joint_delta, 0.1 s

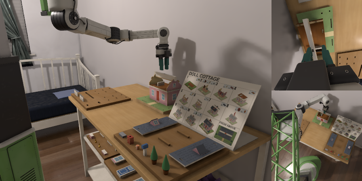R joints 2 74 81 68 -74 -91 54, 775 -378 1056, -2 -4 -100, -84 54 0, 32. Torso joints 573. Base. Camera -511 -815 1314, 85 43 -29, 44 -90 -3

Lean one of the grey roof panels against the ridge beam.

R476451491592499513441500
